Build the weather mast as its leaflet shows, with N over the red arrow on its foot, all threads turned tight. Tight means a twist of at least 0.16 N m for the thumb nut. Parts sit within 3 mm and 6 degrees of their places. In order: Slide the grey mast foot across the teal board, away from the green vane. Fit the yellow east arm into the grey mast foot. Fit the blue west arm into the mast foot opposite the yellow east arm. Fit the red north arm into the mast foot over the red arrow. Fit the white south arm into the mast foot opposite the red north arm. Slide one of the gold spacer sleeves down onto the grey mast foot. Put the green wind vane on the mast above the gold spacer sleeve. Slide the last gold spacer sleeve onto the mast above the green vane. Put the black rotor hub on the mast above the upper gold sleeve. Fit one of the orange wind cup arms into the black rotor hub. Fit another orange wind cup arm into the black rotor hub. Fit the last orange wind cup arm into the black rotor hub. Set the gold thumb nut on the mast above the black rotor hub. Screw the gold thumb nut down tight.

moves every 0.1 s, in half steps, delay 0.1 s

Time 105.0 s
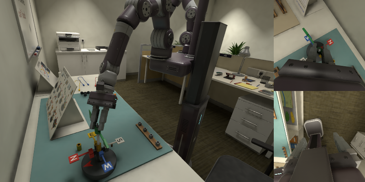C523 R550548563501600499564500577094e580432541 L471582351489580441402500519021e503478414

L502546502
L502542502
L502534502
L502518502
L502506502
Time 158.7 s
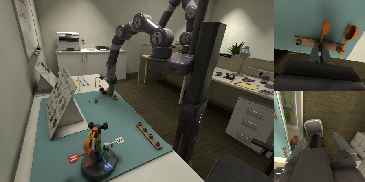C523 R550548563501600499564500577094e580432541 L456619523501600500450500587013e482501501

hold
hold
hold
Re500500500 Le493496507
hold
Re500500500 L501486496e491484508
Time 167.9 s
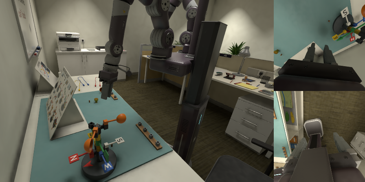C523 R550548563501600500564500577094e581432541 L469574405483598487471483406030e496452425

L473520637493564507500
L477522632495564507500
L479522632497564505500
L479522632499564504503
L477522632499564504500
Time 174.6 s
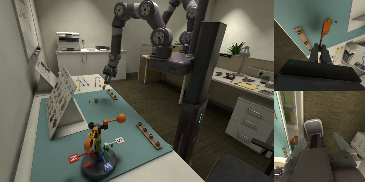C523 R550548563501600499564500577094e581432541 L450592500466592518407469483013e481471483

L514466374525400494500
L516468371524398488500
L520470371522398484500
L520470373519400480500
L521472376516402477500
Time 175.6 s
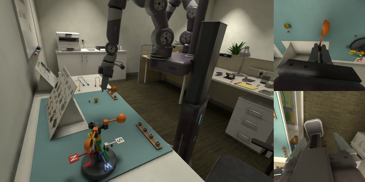C523 R550548563501600499564500577094e581432541 L459576435482598495544504410013e488453442

L525476376514398485500
L521474375512396488500
L521474376510396488500
L519474375508394490500
L519476375505394495500
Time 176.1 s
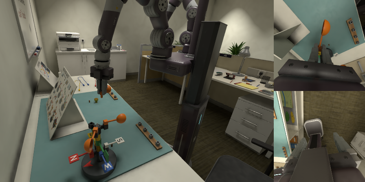C523 R550548563501600499564500577094e581432541 L464570403497600500598503482013e494452423

L517476375504394497500
L516476373502394498500
L515484380502400498500
L514498394502412498500
L509512425500436500500
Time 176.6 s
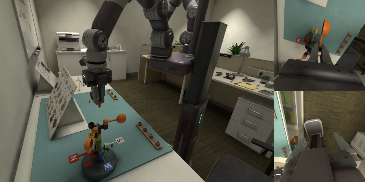C523 R550548563501600499564500577094e581432541 L469565370498600504572499570013e500458406

L502526463498466500500
L498526490
L498516502
hold
hold
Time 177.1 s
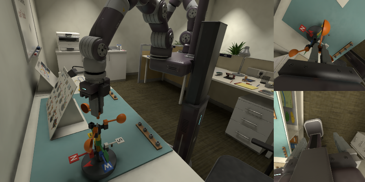C523 R550548563501600499564500577094e581432541 L470570360498600503548498588013e500465400

hold
hold
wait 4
L501498504
hold
hold
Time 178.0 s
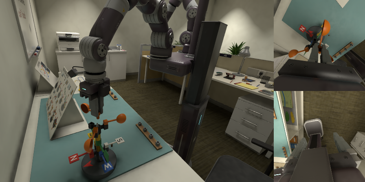C523 R550548563501600499564500577094e581432541 L470570360498600503548498588013e500465400

hold
L500498500
L496500499500500502500
L491502497
L491502497498498502500
L491502497
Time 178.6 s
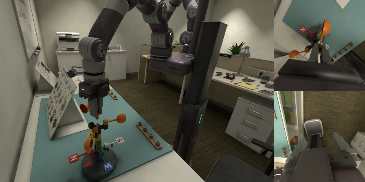C523 R550548563501600499564500577094e581432541 L469570360497600503548499588013e500466399

L489502498498498502500
L489502498
L491502497498500502500
L491502497498500502500
L491502497
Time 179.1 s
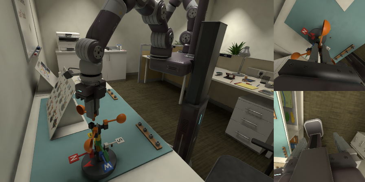C523 R550548563501600499564500577094e581432541 L466571359495600502547500588013e498467399

L493504497498498502500
L496506499
L498508500
L500508502
L502508502
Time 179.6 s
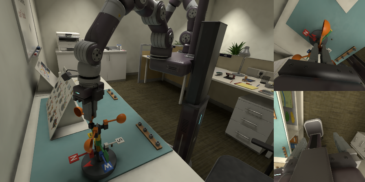C523 R550548563501600499564500577094e581432541 L464573358494600501546502589013e498469399

L502508502
L500510502
L500510502
L500510502
L500510502
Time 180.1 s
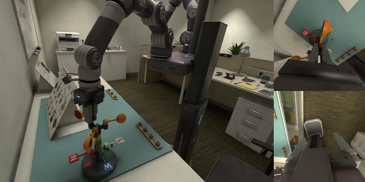C523 R550548563501600499564500577094e581432541 L464576358494600501546502589013e497471398

L500506502
L501502504
hold
hold
L500500502500500500500
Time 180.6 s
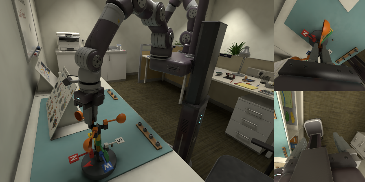C523 R550548563501600499564500577094e581432541 L464578358494600501546502589013e497472398

L500500502500500500514
hold
hold
hold
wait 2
L503470504
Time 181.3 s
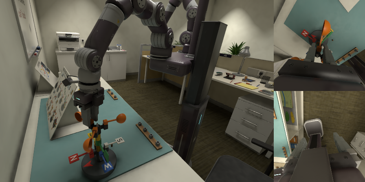C523 R550548563501600499564500577094e581432541 L464578358494600501546502589027e497472397

L500446512500504500503
L491456552500520498500
L480482595497536496500
L473506621497546496500
L470520627497548496504
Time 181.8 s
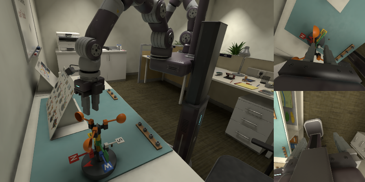C523 R550548563501600500564500577094e581432541 L462571368495600500558502582030e496463405

L468526630494550501500
L468528630489550508500
L466530628487550517500
L465530622485548521505
L471524601487540521500
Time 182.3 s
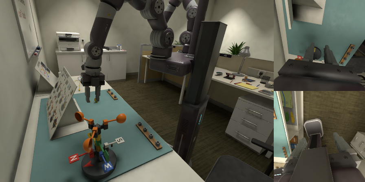C523 R550548563501600500564500577094e581432541 L453578401491599494587511548034e487460422

Re498500500 L476516573491530518500e503516550
L480514560493524517500
L481514562493522517500
L479516575493526517500
L474524592493534519503
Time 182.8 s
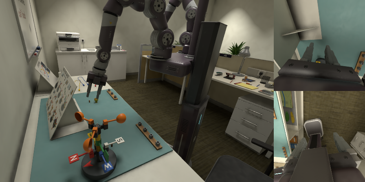C523 R550548563501600500564500577094e581432541 L446583423471595490594530518039e484464438

L471528599493536519504
L476526592495534515500
L482522582497532509500
L485522576501530504500
L481528589499534494500
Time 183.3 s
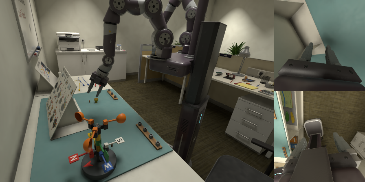C523 R550548563501600499564500577094e581432541 L440590444458591494591541490043e479470449

L477538610497542484505
L477546622495548470500
L481550625492550457500
L486550614490544453500
L489554601488540457500
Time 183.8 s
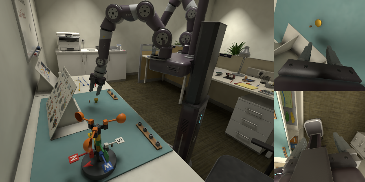C523 R550548563501600499564500577094e581432541 L434602475482598503586517451048e470483470

L494554568493528471500
L499550531498514486500
Re496500501 L501532508501504496500e545574490
L502512500
hold
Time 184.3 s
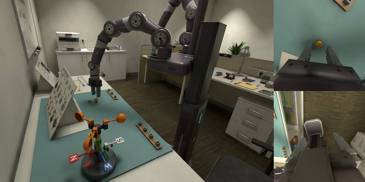C523 R550548563501600499564500577094e581432541 L432614488500600499578499437048e470499476

hold
hold
hold
L502500500
hold
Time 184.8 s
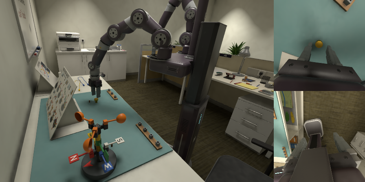C523 R550548563501600499564500577094e581432541 L433614488500600500578500437048e473502475

hold
hold
hold
L502498498
hold
hold
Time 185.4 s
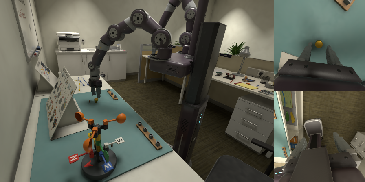C523 R550548563501600499564500577094e581432541 L433614487500600500578500437048e473502475

L502500500
L500512500500496502500
L498526500500494502500
L500532498500494502500
L500530498
L500524500
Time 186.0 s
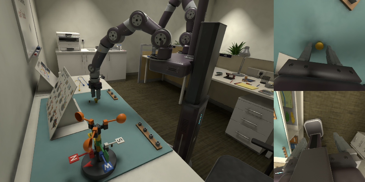C523 R550548563501600499564500577094e581432541 L432620487499600500580501440048e472508475

L502518500
L502508500
hold
hold
L504498499500500500460
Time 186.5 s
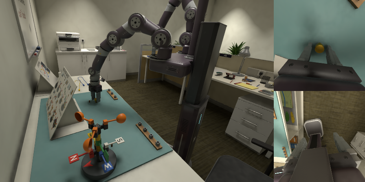C523 R550548563501600499564500577094e581432541 L432623487499600500580501440048e472510475

L502498500500500500460
L502498500500500500469
hold
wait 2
L502472500500498502500
L503444493500496502500
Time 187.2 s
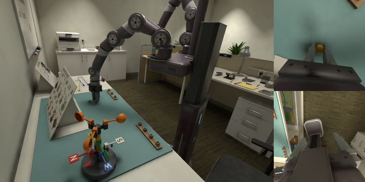C523 R550548563501600499564500577094e581432541 L432623487499600500580501440028e472510475

L508424474501484508500
L515420449505470515500
L522424419508452523500
L526432396511436529500
L530438383511430530500e557432431
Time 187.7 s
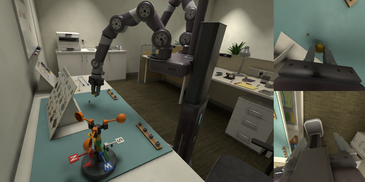C523 R550548563501600499564500577094e581432541 L435604474485599503592515464028e478490468

L532442381511430529500
Re498498502 L533444376508430525500e541444436
Re504500499 L534446372508430523500e533448435
L536446368509430519500
L538448367509430515500
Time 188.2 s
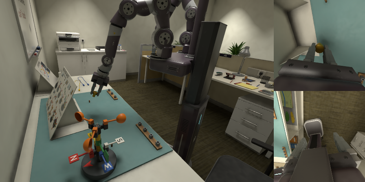C523 R550548563501600499564500577094e580432541 L443590443461592495588538526028e491474451

L540450367508430513500
L540452369508430511500
L540452371509432506500
L542452371511432504500
Re502500500 L544454370514430502500e514464443
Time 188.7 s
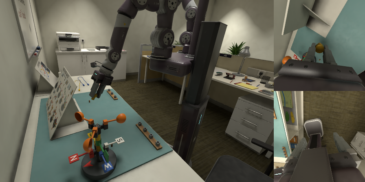C523 R550548563501600499564500577094e580432541 L453577410461590480552540576028e502464437

L546456372518430499500
L543464385519440495500
L541470399519448493500
L542472405519448491500
L545468397526440485500
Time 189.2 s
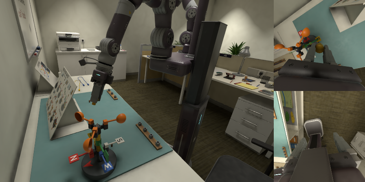C523 R550548563501600499564500577094e580432541 L464567378479595479500521598028e506458421

L545468388531434480500
L544478393531438480500
L537492410525446483500
L523514447514466489500
L511526480505486495500
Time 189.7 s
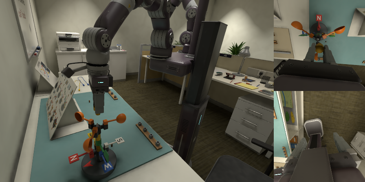C523 R550548562501600499564500577094e580432541 L473564355498600498456501590028e505465405

L504520499
L500506502
hold
hold
hold
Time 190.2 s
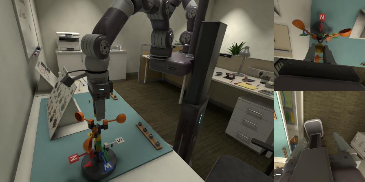C523 R550548563501600499564500577094e580432541 L473568354499600499454501589028e504469402

hold
hold
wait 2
L501498504
hold
hold
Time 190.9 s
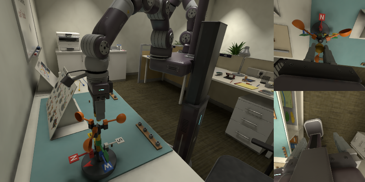C523 R550548563501600499564500577094e580432541 L473568354499600499454501589028e504469402

hold
L500498502
L496502503502498500500
L494504501502498498500
L494506501502498498500
L496506503
L496508503
